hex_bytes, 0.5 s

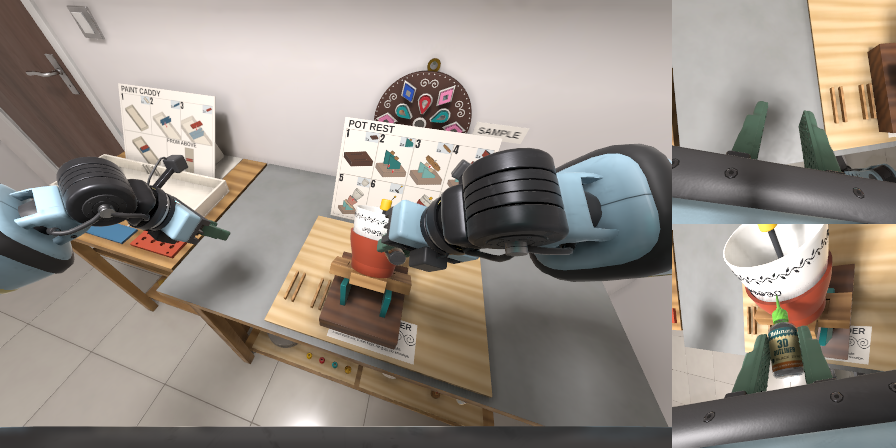R 95 326 251, -27 86 43, 94 33 -7, 29. L -249 389 347, 32 85 43, 81 -1 -59, 34. Base. Head 0 47. Camera 1344, 0 73 68, 100 0 0

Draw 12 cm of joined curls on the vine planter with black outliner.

81E8157E3800800800C31800800800800800800B1A800800800800800
